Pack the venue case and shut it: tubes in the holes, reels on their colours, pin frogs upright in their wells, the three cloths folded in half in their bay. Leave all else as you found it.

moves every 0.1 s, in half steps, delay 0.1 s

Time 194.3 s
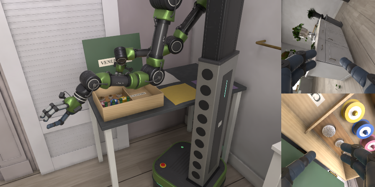C528 R456645579475597508484504401046t500468646i512531646m488531647e550587583 L404617425432521430492593536043t500531646i512470647m488470646e513604507

R502450499e499448498 L504450500e499448498
R503456501e499448498 L504454500e500448500
R503468501e499454498 L504466500e500456500
Re499470498 L503482501
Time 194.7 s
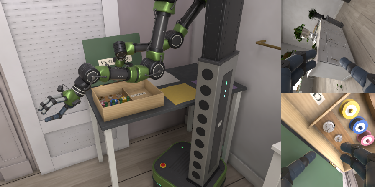C528 R456637578475597508484504401046t500468646i512531646m488531647e550578583 L404609425432521430492593536043t500531646i512470647m488470647e513596507

hold
hold
hold
hold
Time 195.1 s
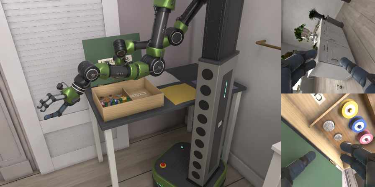C528 R456635579475597508484504401046t500468646i512531646m488531647e549574583 L404607425432521430492593536043t500531646i512470647m488470646e513592508

R504496500
B499502499
B494509491
B486522480
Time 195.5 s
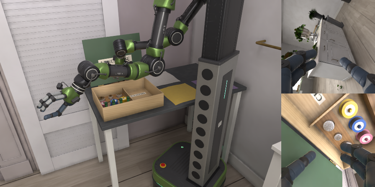C528 R456635578475597508483504401046t500468646i512531646m488531647e549574583 L403607425432521430492593536043t500531646i512470647m488470646e513593507

B479535468
B474544461
B472547458
B473545460
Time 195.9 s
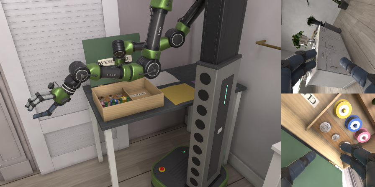C528 R456634573476597510474504403046t500468646i512531646m488531647e549574571 L389607426425521437495593537043t500531646i512470647m488470647e507592499

B477537466
B484525476
hold
hold
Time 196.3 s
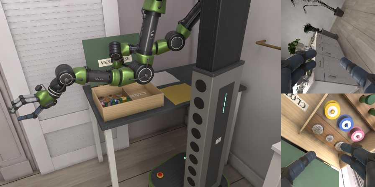C528 R455634567477597513466505406046t500468646i512531646m488531647e548575556 L376608426420522444499593538043t500531646i512470647m488470647e499593489

hold
hold
hold
hold
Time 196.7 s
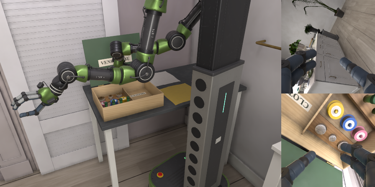C528 R456635570477597512466504406046t500468646i512531646m488531647e548575557 L377606429420521444499593537043t500531646i512470647m488470646e499593489

hold
hold
hold
hold
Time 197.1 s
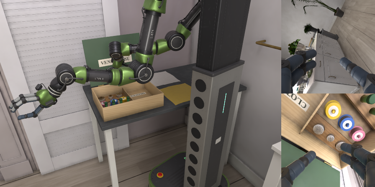C528 R455635568477597513466504406046t500468646i512531646m488531647e548574556 L376607427420522444499593537043t500531646i512470647m488470646e498592489

hold
hold
hold
R506500499499502503500 L502500508t500501500i500499500m500499500
